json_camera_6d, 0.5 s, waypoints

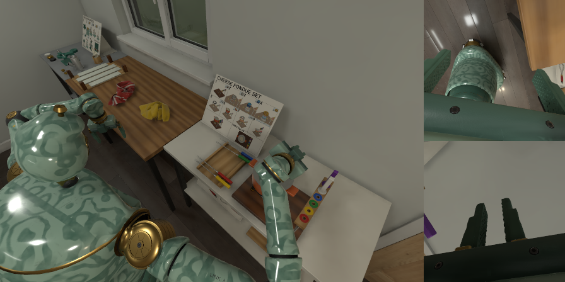R 301 38 671, 67 -23 71, -56 -78 28, 21. L -498 -16 959, 4 67 74, 97 -21 14, 110. Base. Camera 824, -4 -66 -75
{"right": {"position": [0.301, 0.038, 0.671], "rotation": [-0.491, 0.579, 0.651, -0.556, -0.784, 0.278], "gripper": 0.021}, "left": {"position": [-0.498, -0.016, 0.959], "rotation": [-0.254, -0.708, 0.659, 0.966, -0.214, 0.143], "gripper": 0.110}, "base": [0.000, 0.000, 0.000]}

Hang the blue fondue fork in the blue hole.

{"right": {"position": [0.252, 0.014, 0.766], "rotation": [-0.888, 0.120, 0.444, 0.027, -0.950, 0.310], "gripper": 0.021}, "left": {"position": [-0.499, -0.016, 0.959], "rotation": [-0.243, -0.713, 0.658, 0.969, -0.203, 0.138], "gripper": 0.110}, "base": [0.000, 0.000, 0.000]}
